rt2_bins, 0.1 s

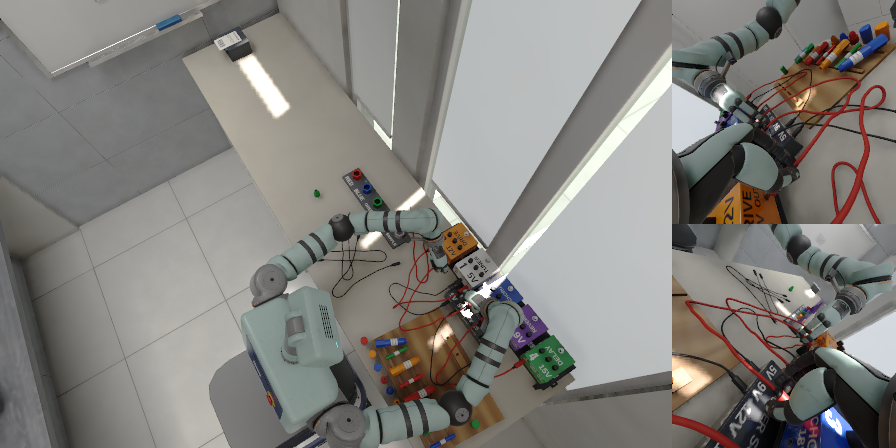R 633 -116 98, 0 1 -100, -1 100 1, 20, tips 13 23 104, 18 55 105, 3 56 105. L 622 47 98, 0 0 -100, 2 100 0, 2, tips 14 -33 104, 16 -46 105, 3 -50 105. Base. Camera 186 -268 1509, 15 40 -90, 86 -50 -8

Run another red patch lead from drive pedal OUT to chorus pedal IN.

0 128 128 128 128 128 128 191 128 128 128 128 128 128 128 128 128 132 128 128 128 128 128 255 128 128 128 128 128 128 128 128 128 128 128 128
